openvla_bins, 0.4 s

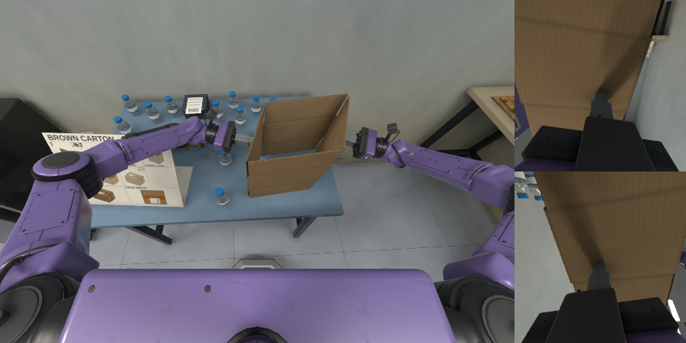R 266 -119 657, -95 -29 9, -30 89 -34, 0. L -10 -98 641, 98 19 -5, 20 -92 34, 0. Base. Head 0 60. Camera 759, 0 -50 -87

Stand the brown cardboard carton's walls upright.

117 114 158 113 134 135 0 127 151 137 114 96 57 1 128 128 128 128 128
